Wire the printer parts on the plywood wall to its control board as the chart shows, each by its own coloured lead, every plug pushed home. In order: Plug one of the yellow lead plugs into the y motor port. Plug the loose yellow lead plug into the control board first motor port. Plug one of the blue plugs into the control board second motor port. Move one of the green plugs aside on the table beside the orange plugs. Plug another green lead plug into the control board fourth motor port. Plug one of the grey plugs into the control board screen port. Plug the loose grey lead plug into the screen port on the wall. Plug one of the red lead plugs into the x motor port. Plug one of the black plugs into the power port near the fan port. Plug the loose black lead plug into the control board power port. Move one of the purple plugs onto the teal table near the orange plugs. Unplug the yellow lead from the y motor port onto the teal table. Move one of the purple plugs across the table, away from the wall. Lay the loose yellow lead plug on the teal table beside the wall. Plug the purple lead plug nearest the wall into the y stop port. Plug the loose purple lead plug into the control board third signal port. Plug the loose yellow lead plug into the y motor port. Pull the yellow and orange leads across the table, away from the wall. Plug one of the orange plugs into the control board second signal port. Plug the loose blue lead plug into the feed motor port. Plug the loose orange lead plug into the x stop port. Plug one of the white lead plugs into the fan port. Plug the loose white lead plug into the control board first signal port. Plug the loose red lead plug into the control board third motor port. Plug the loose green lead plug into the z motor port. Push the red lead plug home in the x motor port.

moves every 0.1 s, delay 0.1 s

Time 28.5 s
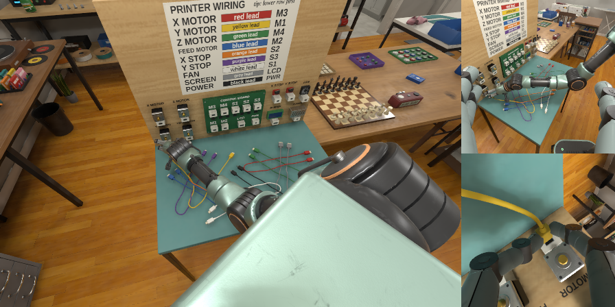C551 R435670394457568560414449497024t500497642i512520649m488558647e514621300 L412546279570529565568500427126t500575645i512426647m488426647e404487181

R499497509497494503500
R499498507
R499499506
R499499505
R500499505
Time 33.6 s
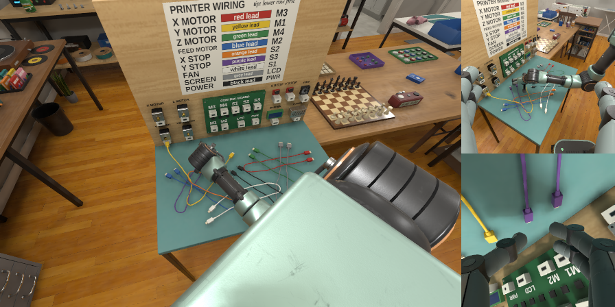C551 R483669387506573568415468542027t500479645i512520647m488526647e533629288 L412546279570529565568500427126t500575645i512426647m488426647e404487182

R539504498497523490500t500498500i500501500m500494500
R521502499497519491500
R508500500498512495500m500496500
R502499500499505498500
hold
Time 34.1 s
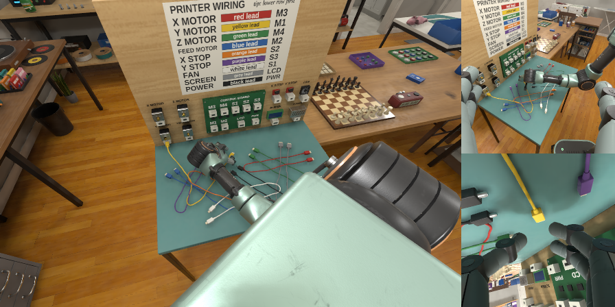C551 R498670385536573558429481568025t500478645i512520647m488521646e531628292 L412547279570529565568500427126t500575645i512426647m488426647e404487182

hold
R503505503500501500500
R505511508500503500500
R506514512500505500500
R506514512500506501500
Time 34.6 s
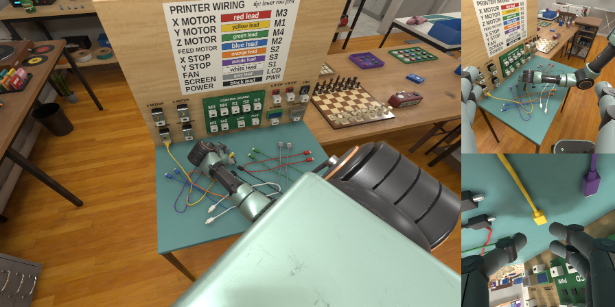C551 R499673388539573557432482571025t500478645i512520647m488520646e530627295 L412546279570529565568500427126t500575645i512426647m488426647e404487182

R506514509
R505512506
R503509502500500500500
R501506501
hold
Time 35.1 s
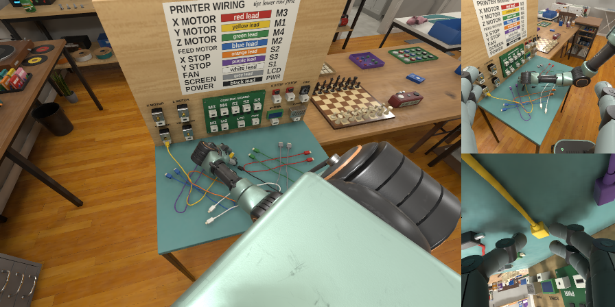C551 R501680391541573555435481574025t500478645i512520647m488520646e528626299 L412546279570529565568500427126t500575645i512426647m488426647e404487181

hold
R501500500
hold
Rt500503500i500496500m500496500
Rt500504500i500495500
Ri500495500m500496500
Rt500504500i500495500m500495500
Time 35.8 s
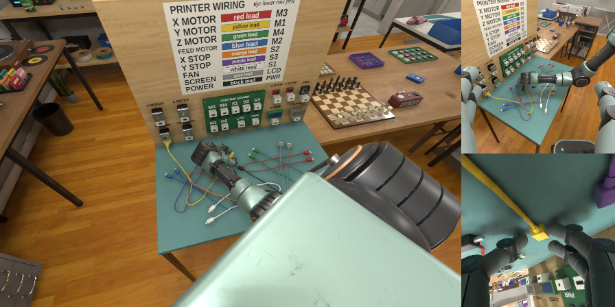C551 R501680392541573555435481574021t500480645i512518647m488518646e528626300 L412546279570529565568500427126t500575645i512426647m488426647e404487182

Rt500504501i500494500
Rm500495500
Rt500504500i500493499m500495500
Rt500506500i500493499m500495500
Rt500501500i500497499m500495500
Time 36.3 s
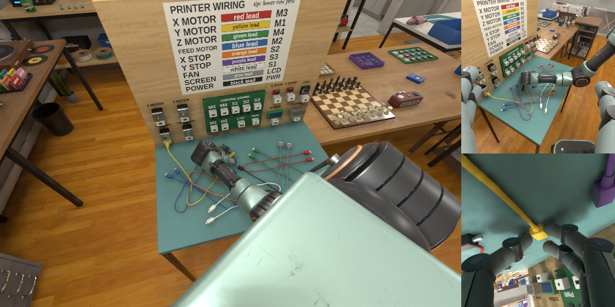C551 R501680392541573555435481574010t500486646i512515648m488511647e528626300 L412546279570529565568500427126t500575645i512426647m488426647e404487182

Ri500498499m500495500
Rm500495500
Rt500509496i500492497m500497498
Rt500521491i500483494m500489494
Rt500529483i500475488m500482489
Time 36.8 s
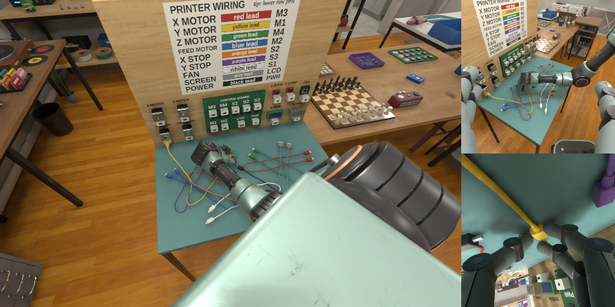C551 R501680392541573555435481574006t500487646i512515647m488505646e528626300 L412546279570529565568500427126t500575645i512426647m488426647e404487182

Rt500528483i500471486m500483490
Rt500526484i500469485
Rt500524486m500489494
hold
Ri500469484
Rm500501497
hold
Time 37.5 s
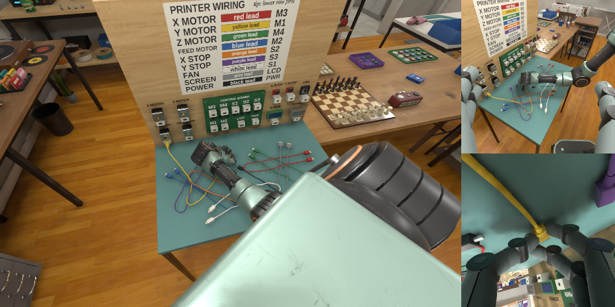C551 R501680392541573555435481574000t500492644i512516648m488497641e528626300 L412546279570529565568500427126t500575645i512426647m488426647e404487182

hold
Ri500468484m500498498
hold
hold
hold
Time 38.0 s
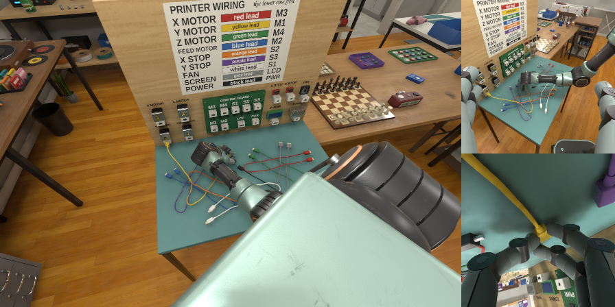C551 R501680392541573555435481574000t500494643i512517648m488501640e528626300 L412546279570529565568500427126t500575645i512426647m488426647e404487182

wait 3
R500487500500499500500
R499474501500496501500
R495471504502484505500
R490476506503472509500
R486479508503465511500
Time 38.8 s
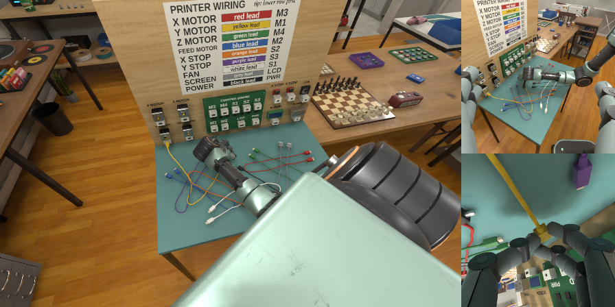C551 R499671392529574561425477563000t500494643i512518648m488501640e533627298 L412547279570529565568500427126t500575645i512426647m488426647e405487181

R483481511502462512500
R483486515500462512500
R486490519498466510500
R489493524498477507500
R492495526499488505500
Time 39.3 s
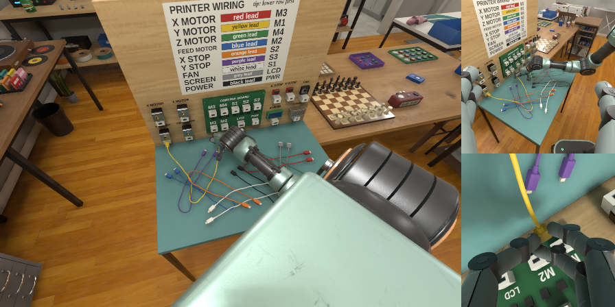C551 R489664400474574562408461508000t500495643i512518648m488501641e556623303 L412546279570529565568500427126t500575645i512426647m488426647e404487182

R496497516
R499498506
hold
hold
hold
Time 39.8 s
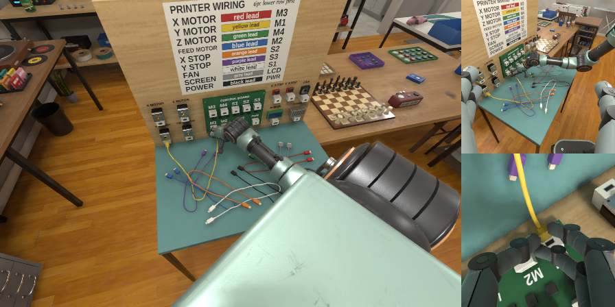C551 R487663406468573560409458503000t500495643i512518648m488501640e557620310 L412546279570529565568500427126t500575645i512426647m488426647e404487182

R501500499500499500500
hold
R501499501500499501500
R500498504499498502500
R499497507499497503500
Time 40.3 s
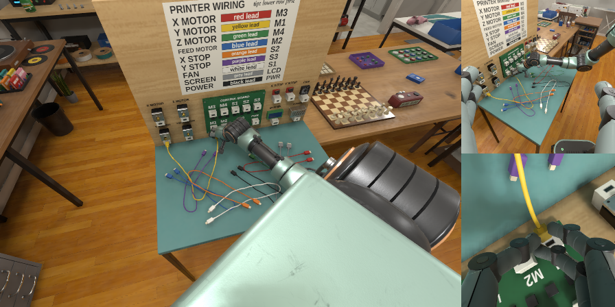C551 R487664406467573559410457502000t500495643i512518648m488501640e558620310 L412546279570529565568500427126t500575645i512426647m488426647e404487182

R499497508499498503500
R500498507499499502500
R499498505
R499499504
R499499504
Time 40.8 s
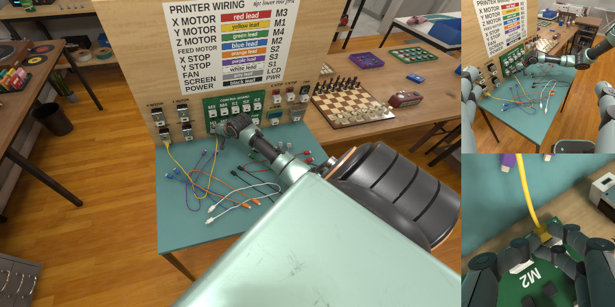C551 R486663410463573557411454500000t500495643i512518648m488501641e557618313 L412546279570529565568500427126t500575645i512426647m488426647e404487181

R499499505
R499500506
R498500508
R498500509
R498500510
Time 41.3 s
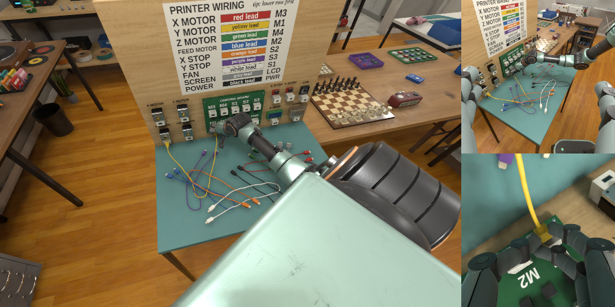C551 R486663413462573557411454500000t500495643i512518648m488501641e555618316 L412546279570529565568500427126t500575645i512426647m488426647e404487183

R498500511
R498500509
hold
R499500506
R500500503
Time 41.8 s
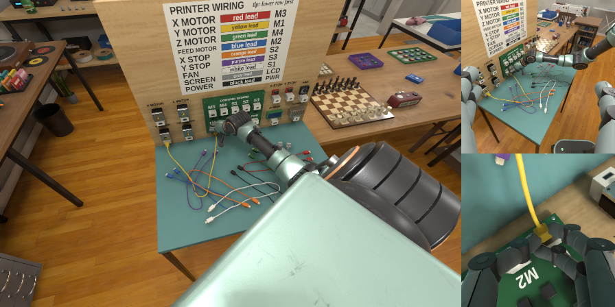C551 R485663414462573556411454500000t500495643i512518648m488501641e554618318 L411546279570529565568500427126t500575645i512426647m488426647e404488184

R500500501
hold
hold
hold
Rt500489500i500506500
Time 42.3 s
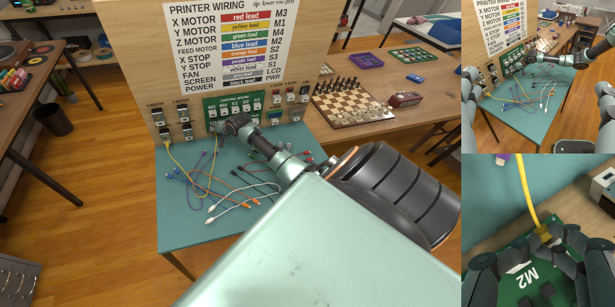C551 R485663413462573557411454500000t500495643i512518648m488501641e555618316 L412546279570529565568500427126t500575645i512426647m488426647e404487182

Rt500487498i500509500
R500500502t500489497i500511500
Rt500487500
Rt500494503i500500499
Rt500498504i500495499
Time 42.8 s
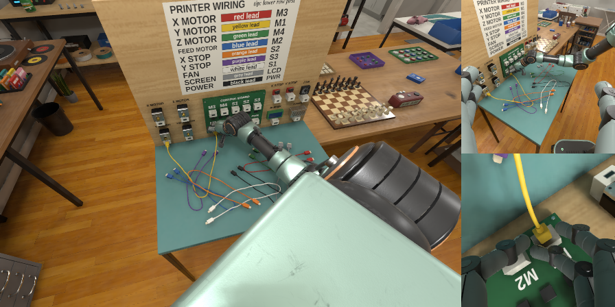C551 R485663413463573557411454500015t500480641i512528648m488498639e555618315 L412546279570529565568500427126t500575645i512426647m488426647e404487181

Rt500501503
Rt500501502i500497499
hold
hold
hold
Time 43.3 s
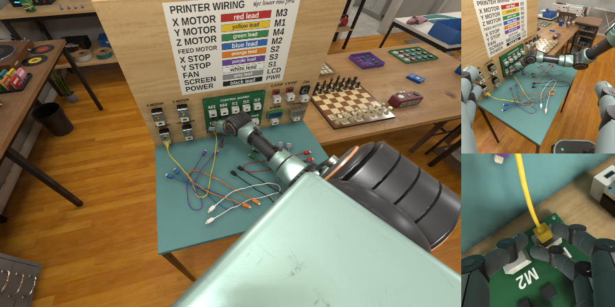C551 R486663413463573557411454500013t500480645i512523647m488498639e555618315 L412546279570529565568500427126t500575645i512426647m488426647e404487181

hold
R503492489
R503485477500499499500
R495485464502494497500
R483491456503489495500
R470499453503486494500
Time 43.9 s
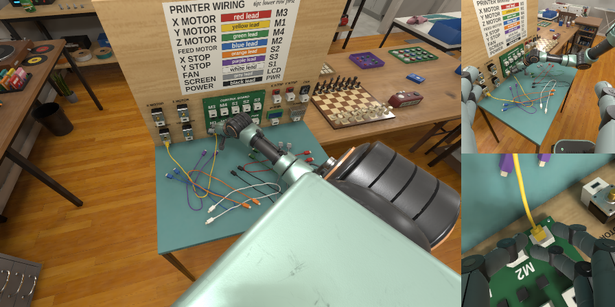C551 R485659404462573557410456497013t500480645i512523647m488498639e560619311 L412546279570529565568500427126t500575645i512426647m488426647e404487181

R462504453504485494500
R459506455504486495500
R459507456504486495500
R460507456505486495500
R461508456505485494500
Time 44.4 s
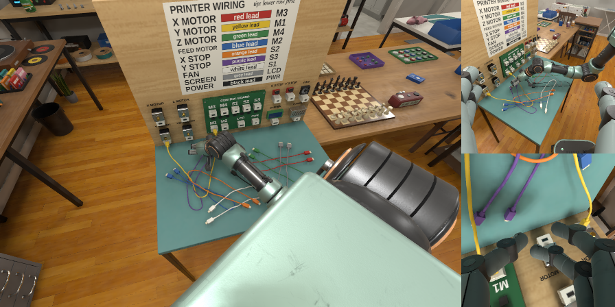C551 R466661381456574551410466471013t500480645i512523647m488498639e547628294 L412547279570529565568500427126t500575645i512426647m488426647e404487182

R461509457506484494500
R463510462506484495500
R472515476505487496500
R483517491504491498500
R492512499502495499500
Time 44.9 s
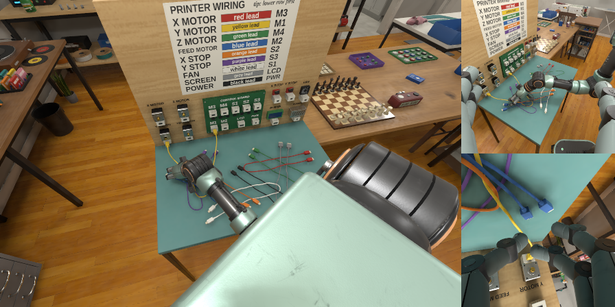C551 R447667362450573546419479446013t500480645i512523647m488498639e530630276 L412546279570529565568500427126t500575645i512426647m488426647e405487182

R499504501500498500500
hold
hold
R501507499
R500517500500501500500
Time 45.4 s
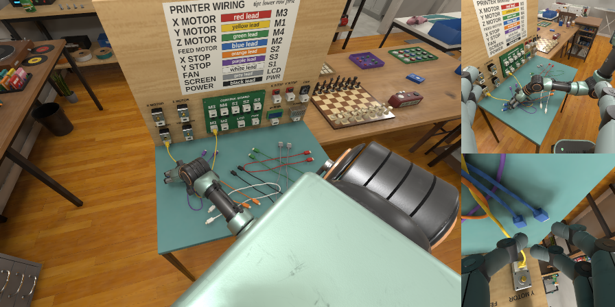C551 R444670361449573545421481441013t500480645i512523647m488498639e528630276 L412546279570529565568500427126t500575645i512426647m488426647e404487182

R498523502500503500500
R494522505500504500500
R490514508
R488504510
R489500510
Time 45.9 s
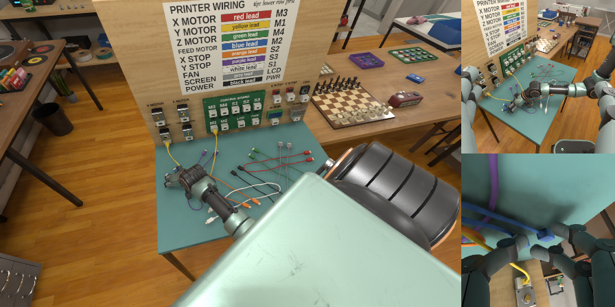C551 R442680363451573547419481445013t500480645i512523647m488498639e525629278 L412546279570529565568500427126t500575645i512426647m488426647e404487182

R492500507
hold
Rt500499501
hold
Rt500498501
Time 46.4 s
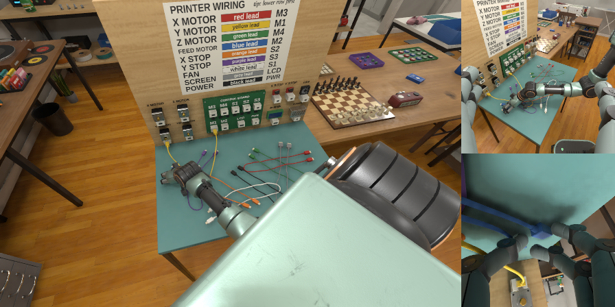C551 R438680366451573547419481445013t500480645i512523647m488498639e522628282 L412546279570529565568500427126t500575645i512426647m488426647e404487182

Rt500498501
Rt500504500i500495500m500510508
R501500500t500505500m500509508
Rt500506500i500494500m500507506
Rt500506500i500494500m500499502
